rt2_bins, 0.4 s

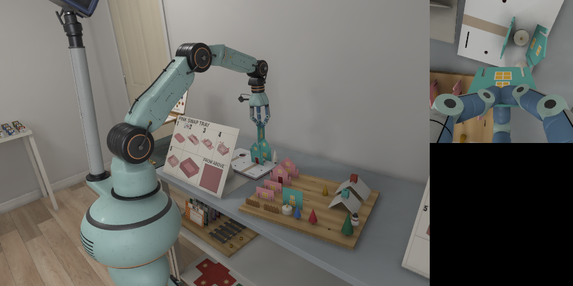R 613 -9 229, -3 -4 -100, 97 -25 -2, 0, tips 0 -7 146, 6 3 146, -9 5 147. Base. Camera -400 -899 701, 59 72 -38, 74 -66 -10

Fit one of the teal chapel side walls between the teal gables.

0 146 168 121 126 126 78 244 128 128 128 128 128 128 128 128 128 128 128 128
